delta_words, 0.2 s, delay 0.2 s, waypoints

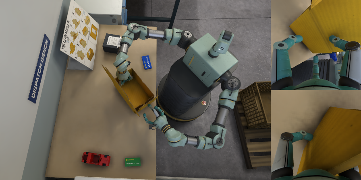R -67 1267 543, 4 100 -7, 55 -8 -83, 6, tips 0 -16 131, 11 6 129, -1 5 130. L 110 1179 307, -54 30 79, -17 -95 25, 83, tips 0 49 146, 43 -25 146, -44 -25 146. Base. Camera 1278, 1 94 35, 100 -1 0

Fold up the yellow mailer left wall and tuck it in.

R down 13 tipaway 5 tipleft 3 close 6t500512493i488494491m512488488 L left 26 up 13 away 36 tipnear 9 tipright 6 open 2t500503501i500500500m500500500 B500500500
